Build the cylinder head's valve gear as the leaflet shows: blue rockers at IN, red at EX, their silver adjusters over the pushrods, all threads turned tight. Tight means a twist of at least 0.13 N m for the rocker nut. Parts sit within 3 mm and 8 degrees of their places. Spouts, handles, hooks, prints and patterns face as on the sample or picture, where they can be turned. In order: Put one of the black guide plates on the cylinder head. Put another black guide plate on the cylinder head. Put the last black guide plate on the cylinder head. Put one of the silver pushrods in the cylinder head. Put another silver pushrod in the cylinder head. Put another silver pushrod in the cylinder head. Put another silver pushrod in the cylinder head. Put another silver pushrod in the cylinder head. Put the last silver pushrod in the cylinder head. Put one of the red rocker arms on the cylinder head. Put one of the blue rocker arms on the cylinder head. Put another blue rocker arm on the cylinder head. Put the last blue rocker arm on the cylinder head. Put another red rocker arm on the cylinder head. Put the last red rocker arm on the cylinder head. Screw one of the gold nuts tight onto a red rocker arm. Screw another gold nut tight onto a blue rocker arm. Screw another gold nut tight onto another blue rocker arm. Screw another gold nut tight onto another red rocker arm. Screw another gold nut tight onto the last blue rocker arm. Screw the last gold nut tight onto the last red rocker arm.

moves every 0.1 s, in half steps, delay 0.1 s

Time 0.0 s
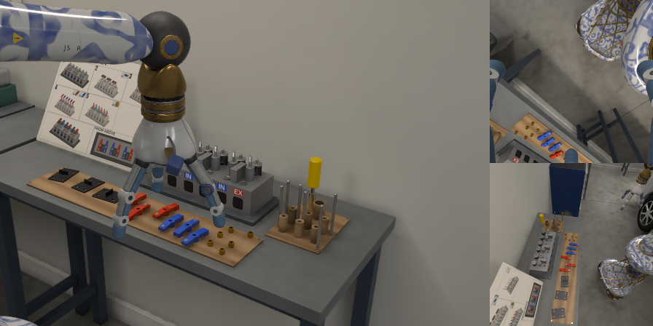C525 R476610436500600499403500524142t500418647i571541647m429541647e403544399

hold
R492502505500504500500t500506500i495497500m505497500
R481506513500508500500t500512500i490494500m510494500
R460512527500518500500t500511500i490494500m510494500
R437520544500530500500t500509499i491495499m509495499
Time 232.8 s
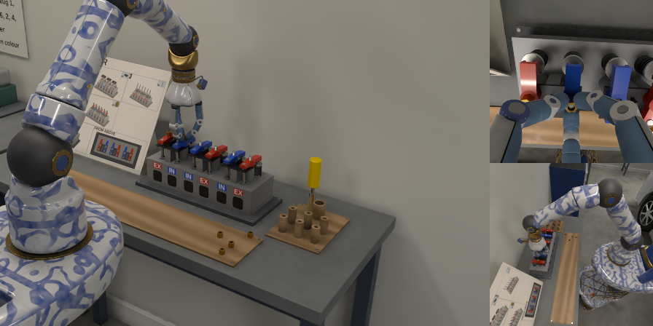C525 R466649603500600499533499406007t500488646i510505646m490506646e437549537

R500498500500594500500
R500498500500574500500e488500503
R500500500500542498500
R500498500500514498500
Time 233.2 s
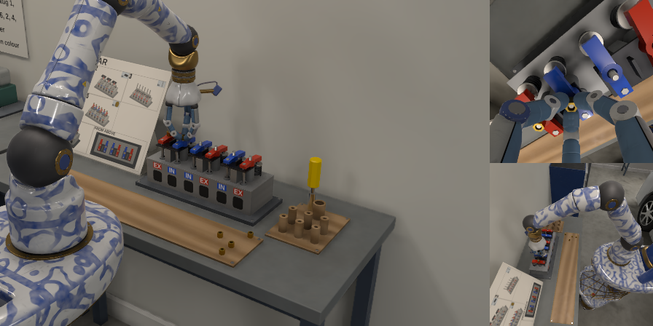C525 R466649603500600500478500402007t500488646i510505646m490506646e434549538

Rt500507497i491496495m508495496
hold
Rt500505497i493497496m506496496
R500500500500496500500t500502499i498499499m502498499
R500500500500490500500t500499500i501500500m500500499
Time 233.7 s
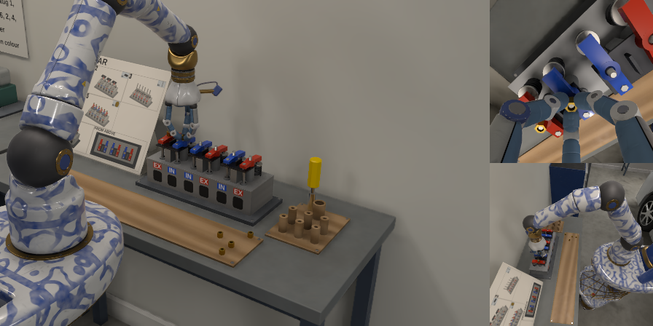C525 R466649603501600500478500403008t500488646i510506646m489506646e434549538

R500500498500466500500t500499500i501500500m499500500
R500500498500438500500t500498500i501500500m499501500
R500500500498412500500t500498500i502501500m498502500
R500498500498396500500t500498500
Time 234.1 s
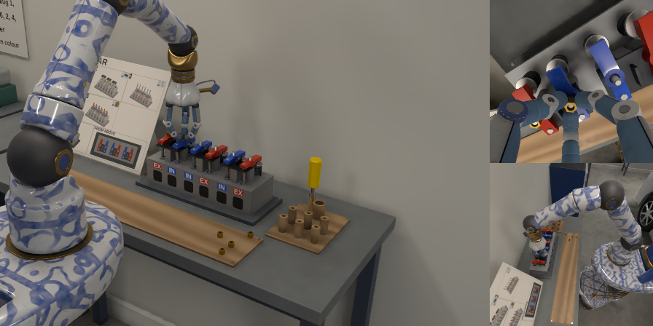C525 R466649603501600499513499401012t500486647i512507647m488506646e436549538

R500500500500390502500
R500500500500388502500i501501500e531502486
R500500500500388500500i501501500
R500500498500388500500t500499500i501501500m499500500
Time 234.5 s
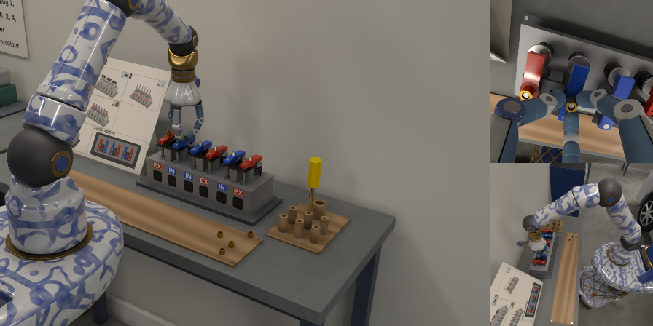C525 R466649603500600499583499444015t500484647i513508647m486508646e442549535

R498500500500388500500
R500500500500388500500i501500500
R502500500500390502500e531508488
R500498500500386502500m500501500
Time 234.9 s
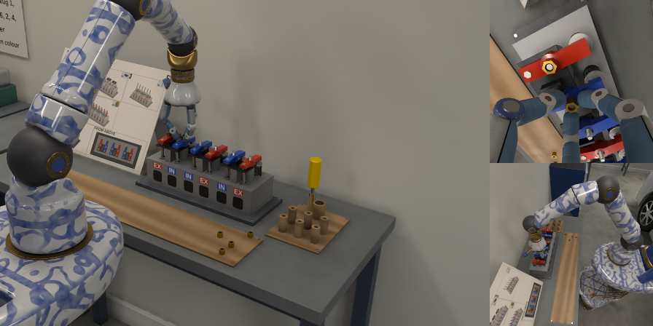C525 R466649603501600499597500526017t500483647i514508647m486508646e448550533

R500498500500386500500
R500500500500388500500
R500500500500388500500e531512488
R500500498500388500500
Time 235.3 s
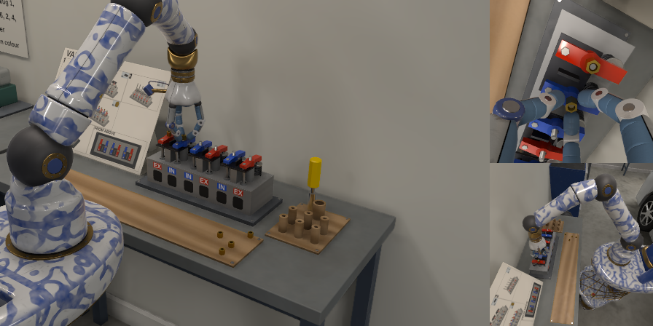C525 R466649603500600500542500591017t500483647i515508647m486509646e454552531

R500500498500390500500
R500500500500388500500
R500500500498388500500e533520492
R500500500500390500500
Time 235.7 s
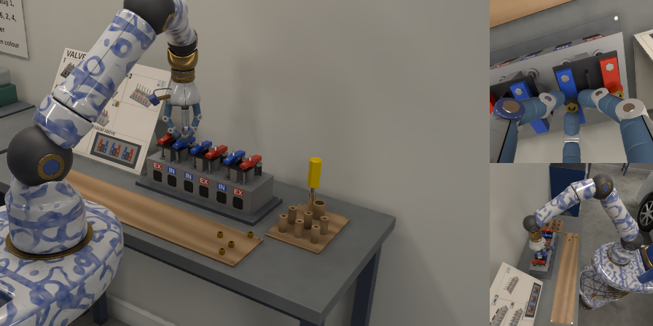C525 R466649603500600500458500591017t500483647i515508647m486509646e460556528

R500500500500388500500
R500500500500386500500
R500500500500388500500
R500500500500390500500e528524494
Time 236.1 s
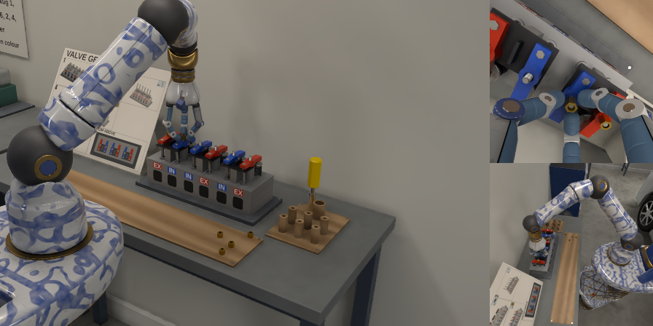C525 R466649603500600500404500527017t500483647i515508647m486509646e466560527

R500500500500406500500
R500500500500424500500
R500500500500458500500
R498500500500486500500
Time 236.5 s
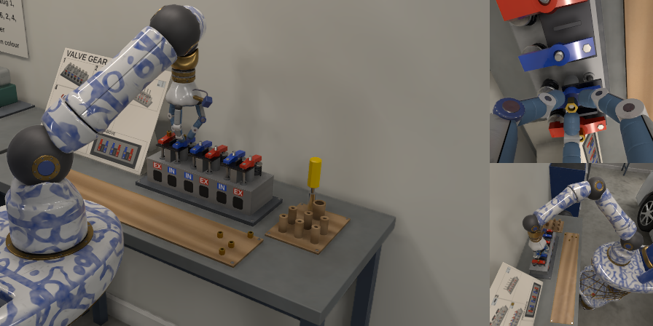C525 R466649603500600500407500463017t500483647i515508647m486509646e470563526

hold
hold
R500498500500502500500t500503500i497499500m501499500
R500498500500508500500t500505500i495497500m503498500
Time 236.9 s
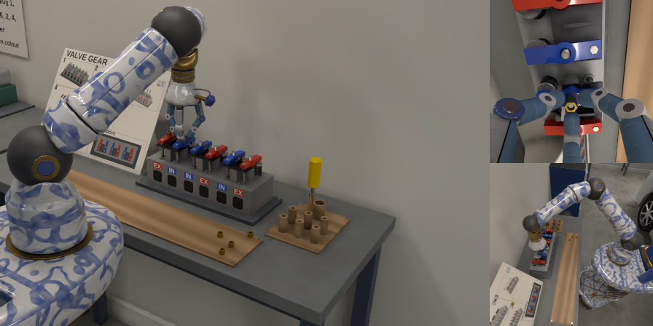C525 R466649603500600500408500461017t500483647i515508647m486509646e470563526

R500500498500534500500t500505500
R500500498500562500500t500505500i495497500m504498501
R500500500500588500500t500500499i495497500m504498501e482486505
R500500500500604500500t500503498i496498497m502498498
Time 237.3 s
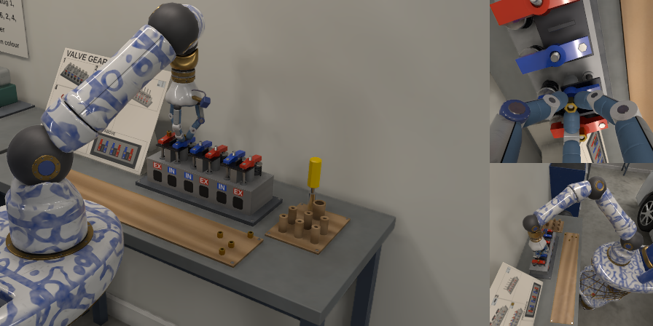C525 R466649603500600500400500494010t500487647i511506648m488507647e467561526

R500500500500612500500t500507496i491495494m507495495
R500500500500614500500t500511495i486493491m512492492
R500498500500612500500t500511495i486492491m513492492e475482508
R500498500500614500500
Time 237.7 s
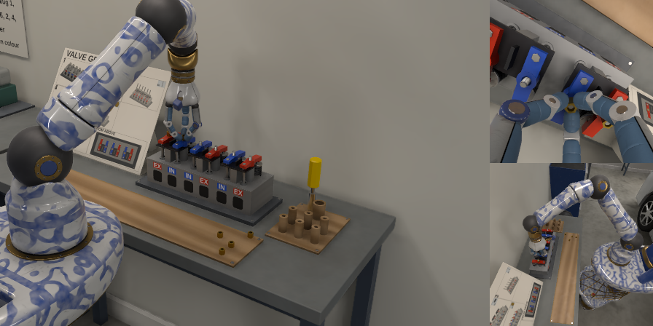C525 R466649603500600500430500571007t500489646i510506647m489507646e461556528

R500498500500614500500m512492492
R500498500500612500500
R500498500500612500500
R500498500500612500500e475490508
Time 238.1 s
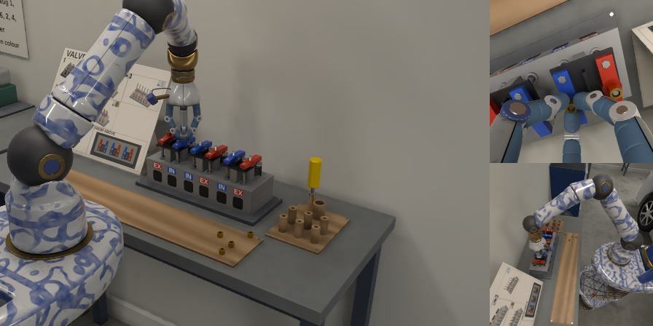C525 R466649603500600499509501600007t500489646i510505646m490507646e454553531

R502498500500614500500
R502498498500612500500
R500498498500610500500
R500498498500612500500
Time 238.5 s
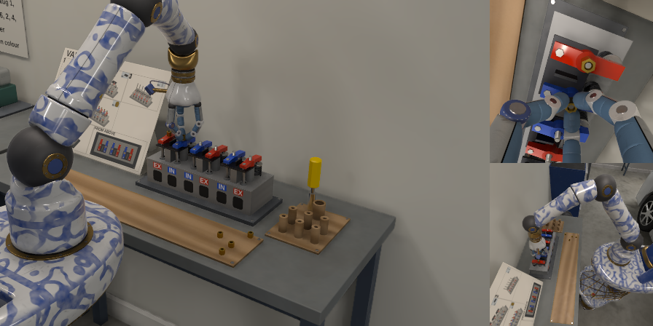C525 R466649603500600499582501557007t500489646i510505646m490507646e448551533

R500498498500612498500
R500498498500612498500e479494509
R500498498500610500500
R500498498500610500500
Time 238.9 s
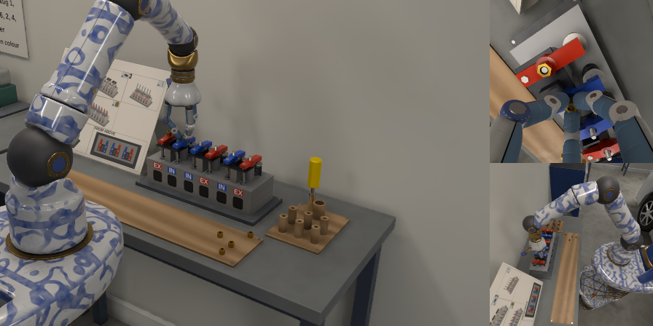C525 R466649603500600500597500474007t500489646i510505646m490507646e443549535

R500498498500612500500
R500498498500612500500
R500498498500614500500
R498498498500610500500
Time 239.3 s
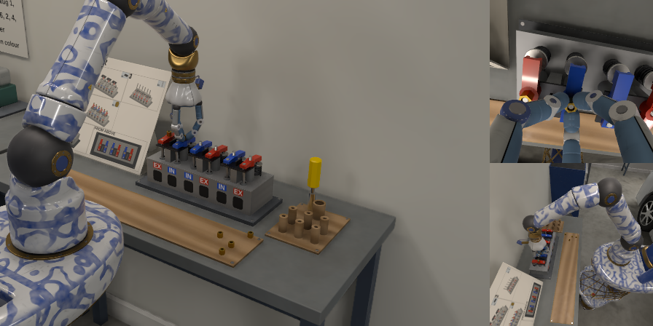C525 R466649603500600500543500410007t500488646i510505646m490506646e437549537

R498498498498596500500
R498498498498576500500
R498498500500542500500
hold
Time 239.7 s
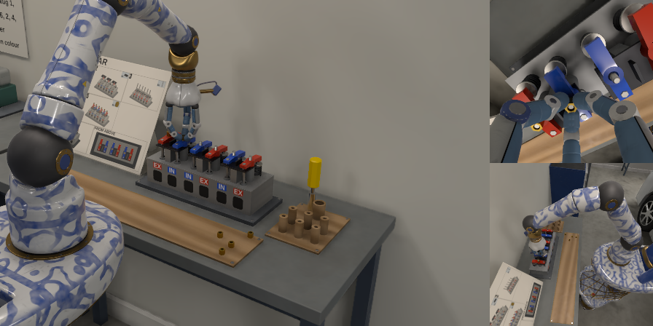C525 R466649603500600499479499402007t500488646i510505646m490506646e434549539

hold
Rt500508496i489495494m509494495
R498498498500490500500t500503499i496498498m503498498
R498498498500464500500t500499500i501500500m499500500e515500493
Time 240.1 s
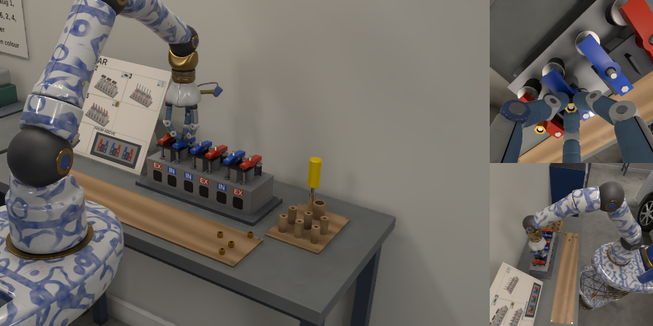C525 R466649603500600499478499402007t500488646i510505646m489506646e434549539

R500498500500436500500t500499500i501500500m499501500
R500498500500412500500t500498500i501501500m498501500
R500500500500394500500t500498500i502501500m498502500
R500500498500388500500t500497499i502501499
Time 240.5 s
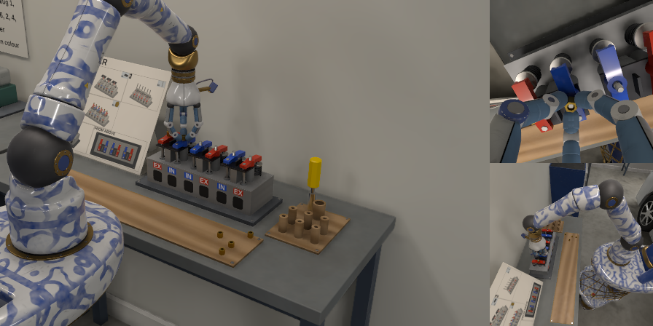C525 R466649603500600499532499405012t500486647i512507647m487507646e438549537

R500500500500388500500i502500499
R500498500500388500500t500499500m501500500
R500500500500388500500m500499500e531504488
R500500498500388500500i501501500m499500500
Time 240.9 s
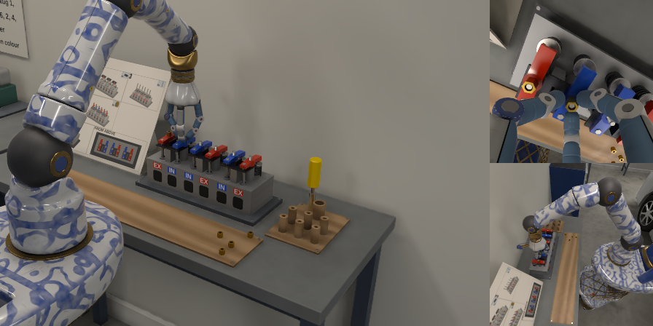C525 R466649603500600499593499464016t500483646i514507646m487508646e443549534

R502500498500390500500
R500500500500388500500
R500500500500388500500
R500498500498386500500e533512490
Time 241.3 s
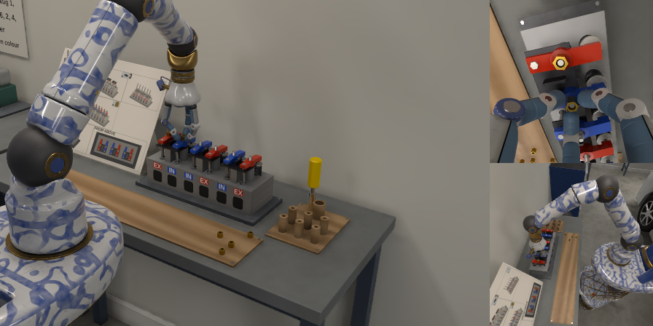C525 R466649603501600500588500547017t500483647i515508646m486508646e449550532

R500498500498388500500
R502500500500388502500
R500502500500388502500
R500500500500386500500
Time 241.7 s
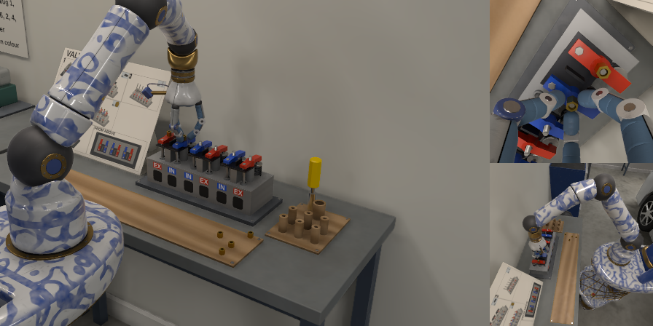C525 R466649603500600499521501598017t500483647i515508646m486508646e456553530

R500500500500386500500
R500500500500388500500e531518490
R500500500500386500500
R500500500500386500500
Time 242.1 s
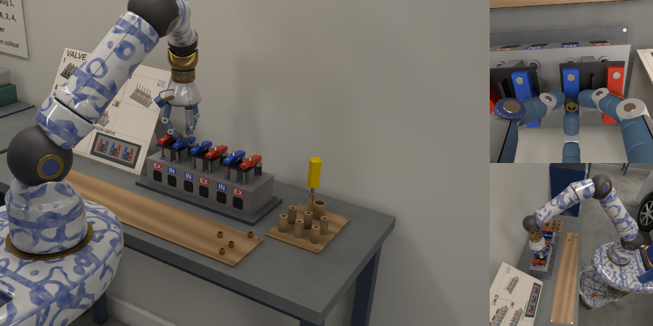C525 R466649603500600500438500579017t500483647i515508646m486508646e462557528

R498500500500388500500
R500500500500390500500e531524492
R500500500500390500500
R500500500500402500500
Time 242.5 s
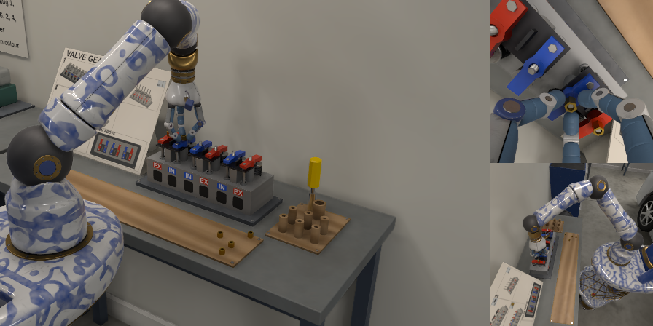C525 R466649603500600500400500505017t500483647i515508646m486508646e468562526

R500500498500422500500
R500500500500458500500
R500500500
R500500500500498500500
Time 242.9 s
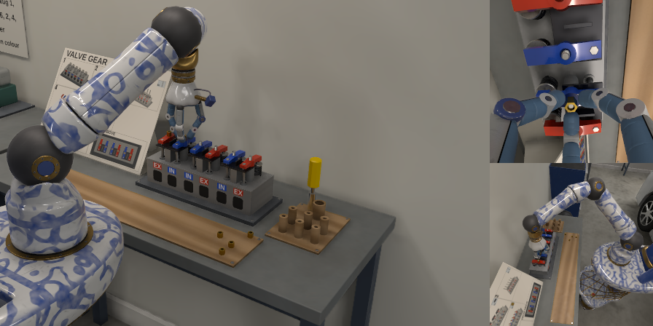C525 R466649603500600500409500459017t500483647i515508646m486508646e470564526

hold
hold
R500498500500502500500t500503500i498499501m502499501
R500498500500508500500t500505500i496498501m504498501
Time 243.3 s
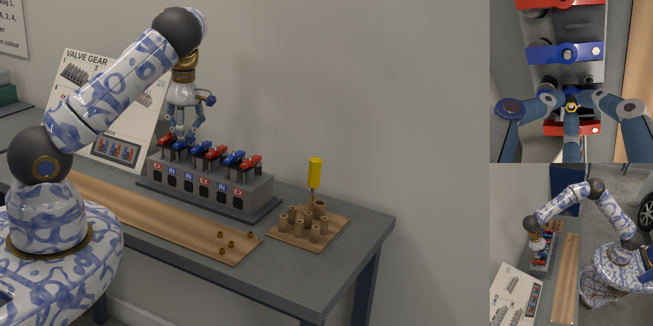C525 R466649603500600500409500458017t500484647i515508646m486508646e470564526

R500500498500532500500t500505500i496498500m504498500
R500500498500560500500t500505500i494497500m505497500e490490503
R498500500500586500500t500500499i494497499m501499499
R500500500500604500500t500502499i498499499m502498499
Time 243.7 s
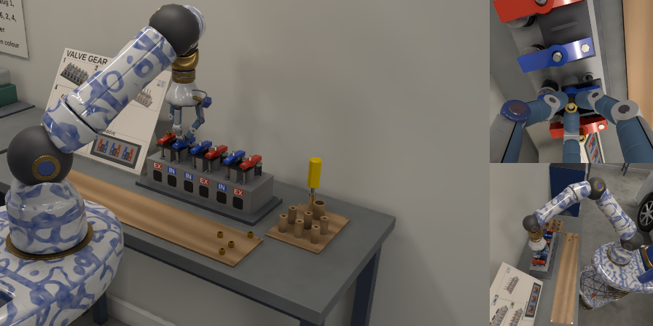C525 R466649603500600500400500491009t500488648i511506648m488507648e468561526

R500500500500608500500t500507496i493496495m508495495
R500500500500610500500t500513494i487493491m515492491e475482508
R500500500500610500500t500515493i483490489m518490489
R500498500500610500500
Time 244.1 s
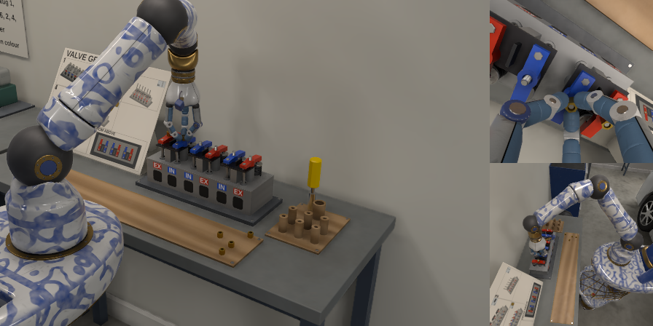C525 R466649603500600500426500567007t500489646i510506646m490507647e462556528

R500498500500610500500t500513493
R500498500500612500500m516489490
R500498500500610500500e477488508
R500498500500610500500
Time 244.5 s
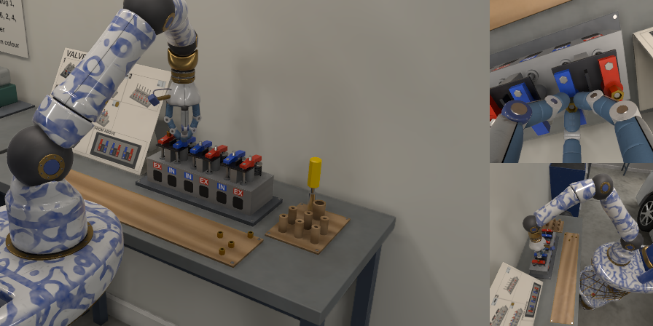C525 R466649603500600500502500600006t500489647i510506647m490507647e455553530

R500498500500610500500
R500498500500610500500
R500498500500610500500
R500498500500610500500
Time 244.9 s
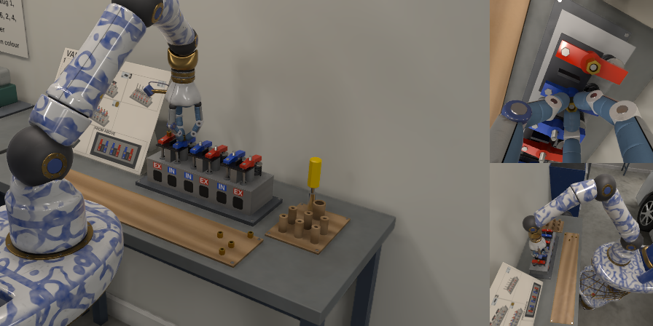C525 R466649603500600499577501564006t500489647i510505647m490506646e449551533

R500498498500598500500
R500498498500584500500e486496505
R500498498500572500500
R500498498500560500500
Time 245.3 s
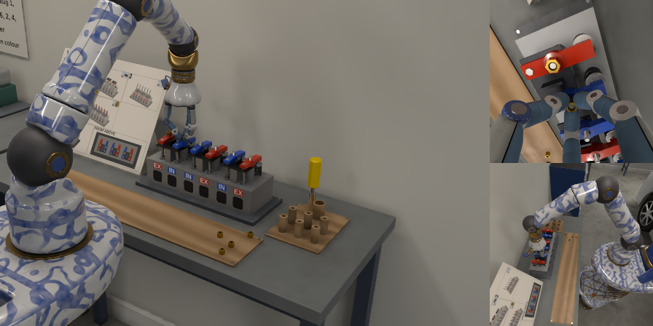C525 R466649603500600499600500498007t500489647i510505647m490507647e445550534

R500498498500548498500t500511494i485493491m512490492
R500498498500542498500t500513494i483493490m514489491
R500498500500536500500t500512494i484494491m512490492
R500498500500532500500t500513493i482493489m513489490
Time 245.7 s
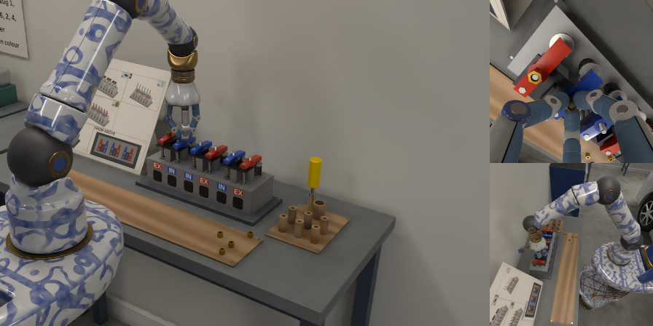C525 R466649603500600500593499463007t500489647i511505647m490507647e442549535

R500498498500528500500t500512494i484493491m512490492
R500498498500524500500t500510495i487495493m510491494
R500498498500520500500
R500498498500518500500t500511494i485494491m511490492
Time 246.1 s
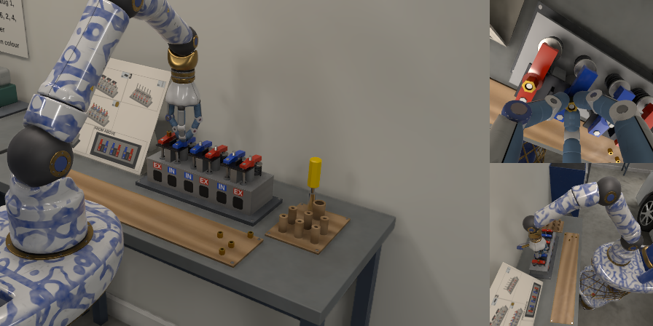C525 R466649603500600500583500444007t500489647i511505647m490507647e441549535

R500500498500516500500t500513493i483494490m513489491
R500500500500514500500t500514493i481493489m514488490
R500498500500508500500
hold
